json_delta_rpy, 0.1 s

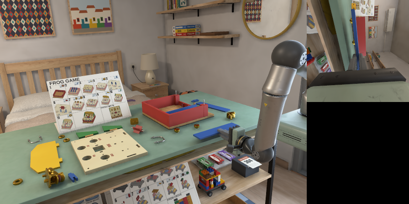R 240 389 31, 100 0 0, 0 0 100, 7. Base. Camera -511 1092 502, 86 -42 -29, -46 -88 -7

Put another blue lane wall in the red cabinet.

{"arm": {"position": {"x": 0.0, "y": 0.1, "z": 25.5}, "grip": 0.00}}
